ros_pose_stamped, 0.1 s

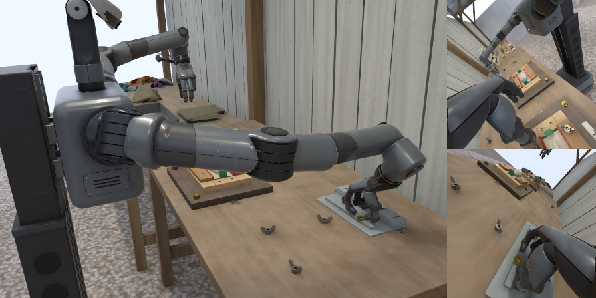R 666 -242 17, 0 0 -100, -4 100 0, 15, tips 17 25 107, 26 68 109, 6 44 75, -13 40 67. L 416 539 242, 1 0 -100, 0 100 0, 71, tips 16 -3 123, 27 -90 125, 6 -90 125, -13 -40 66. Base. Camera 23 -981 542, 32 89 -32, 93 -36 -6
right_pose: {position: {x: 0.6656, y: -0.2423, z: 0.0174}, orientation: {x: 0.018, y: -1.000, z: -0.001, w: 0.002}}
right_gripper: {position: 0.0151}
right_thumb: {thumb_x: 0.0171, thumb_y: 0.0246, thumb_z: 0.1073}
right_index: {index_x: 0.0259, index_y: 0.0685, index_z: 0.1092}
right_middle: {middle_x: 0.0056, middle_y: 0.0439, middle_z: 0.0750}
right_ring: {ring_x: -0.0131, ring_y: 0.0404, ring_z: 0.0666}
left_pose: {position: {x: 0.4162, y: 0.5387, z: 0.2419}, orientation: {x: -0.001, y: 1.000, z: 0.000, w: 0.003}}
left_gripper: {position: 0.0707}
left_thumb: {thumb_x: 0.0165, thumb_y: -0.0030, thumb_z: 0.1234}
left_index: {index_x: 0.0275, index_y: -0.0899, index_z: 0.1251}
left_middle: {middle_x: 0.0056, middle_y: -0.0905, middle_z: 0.1247}
left_ring: {ring_x: -0.0131, ring_y: -0.0399, ring_z: 0.0664}
base: {forward: 0.0000, left: 0.0000, turn_left: 0.000}

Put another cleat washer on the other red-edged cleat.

right_pose: {position: {x: 0.6655, y: -0.2413, z: 0.0113}, orientation: {x: 0.018, y: -1.000, z: -0.001, w: 0.002}}
right_gripper: {position: 0.0154}
right_thumb: {thumb_x: 0.0172, thumb_y: 0.0249, thumb_z: 0.1078}
right_index: {index_x: 0.0255, index_y: 0.0686, index_z: 0.1091}
right_middle: {middle_x: 0.0056, middle_y: 0.0440, middle_z: 0.0748}
right_ring: {ring_x: -0.0131, ring_y: 0.0404, ring_z: 0.0667}
left_pose: {position: {x: 0.4160, y: 0.5389, z: 0.2419}, orientation: {x: -0.001, y: 1.000, z: 0.000, w: 0.003}}
left_gripper: {position: 0.0711}
left_thumb: {thumb_x: 0.0164, thumb_y: -0.0030, thumb_z: 0.1234}
left_index: {index_x: 0.0277, index_y: -0.0897, index_z: 0.1251}
left_middle: {middle_x: 0.0056, middle_y: -0.0899, middle_z: 0.1251}
left_ring: {ring_x: -0.0133, ring_y: -0.0403, ring_z: 0.0660}
